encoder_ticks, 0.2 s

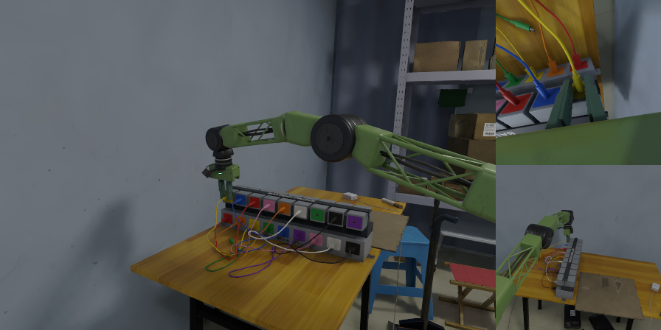R joints 10 70 30 -7 79 82, 1171 -217 118, 0 -12 -99, 100 0 0, 21. Torso joints 574. Base. Camera 456 752 472, 53 -83 -18, -84 -54 1
2156,2848,2388,1966,2943,2979,21,574,0,0,2048

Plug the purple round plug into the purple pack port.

2154,2844,2386,1970,2953,2980,21,574,0,0,2048
